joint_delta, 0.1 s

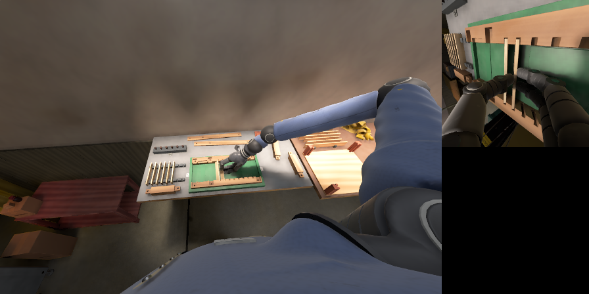R joints 83 58 -124 119 -21 -4 -123, 582 -168 43, 11 60 -80, -13 -78 -61, 2, tips 0 -14 176, 15 11 178, -15 11 178. Torso joints 926. Base. Head -15 50. Camera 130 -29 837, 61 -16 -77, -26 -97 0

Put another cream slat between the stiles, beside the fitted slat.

R501503500502499501499505t500497500i500503500m500503500 B500500500
